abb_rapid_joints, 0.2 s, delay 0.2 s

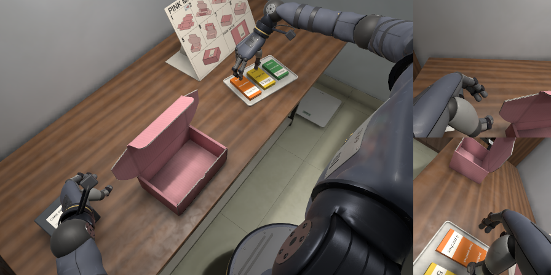R joints 40 50 -42 63 99 -73 -81, 541 -371 876, -1 0 -100, 26 96 0, 66, tips 15 6 125, 24 87 126, 6 87 125, -10 40 66, -22 39 59. L joints 13 58 -23 102 67 -37 45, 554 280 970, 14 -65 -75, -98 -21 0, 35, tips 15 -22 124, 24 -72 125, 6 -72 125, -10 -40 66, -22 -39 60. Torso joints 789. Base. Camera 136 355 1648, 36 -43 -83, -78 -63 -2
T_ROB_R: MoveAbsJ [40.1,50.0,-42.4,62.7,98.5,-73.1,-81.2], vmax, fine, tool0;
T_ROB_R: g_MoveTo 66.2;
T_ROB_R: Set_thumb [14.8,6.2,124.7];
T_ROB_R: Set_index [23.9,87.3,125.6];
T_ROB_R: Set_middle [6.1,87.4,125.3];
T_ROB_R: Set_ring [-9.8,40.3,65.8];
T_ROB_R: Set_little [-21.5,38.6,59.2];
T_ROB_L: MoveAbsJ [13.5,57.9,-23.4,102.3,67.1,-36.9,44.7], vmax, fine, tool0;
T_ROB_L: g_MoveTo 34.7;
T_ROB_L: Set_thumb [14.6,-22.2,124.0];
T_ROB_L: Set_index [23.6,-71.9,125.3];
T_ROB_L: Set_middle [6.4,-71.9,125.2];
T_ROB_L: Set_ring [-9.8,-40.2,65.7];
T_ROB_L: Set_little [-21.6,-38.8,59.9];
Set_torso [788.9];
Set_base [0.0,0.0,0.0];

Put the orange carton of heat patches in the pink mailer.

T_ROB_R: MoveAbsJ [39.1,45.8,-44.3,54.0,99.3,-69.9,-88.2], vmax, fine, tool0;
T_ROB_R: g_MoveTo 56.2;
T_ROB_R: Set_thumb [15.4,15.7,124.3];
T_ROB_R: Set_index [23.3,81.9,125.6];
T_ROB_R: Set_middle [6.1,81.7,124.8];
T_ROB_R: Set_ring [-9.9,40.4,65.4];
T_ROB_R: Set_little [-21.5,39.6,58.7];
T_ROB_L: MoveAbsJ [13.5,57.9,-23.5,102.3,67.1,-36.9,44.7], vmax, fine, tool0;
T_ROB_L: g_MoveTo 35.1;
T_ROB_L: Set_thumb [14.7,-21.7,123.9];
T_ROB_L: Set_index [24.1,-72.1,125.3];
T_ROB_L: Set_middle [5.8,-72.5,124.8];
T_ROB_L: Set_ring [-9.8,-40.3,65.2];
T_ROB_L: Set_little [-21.4,-38.8,59.9];
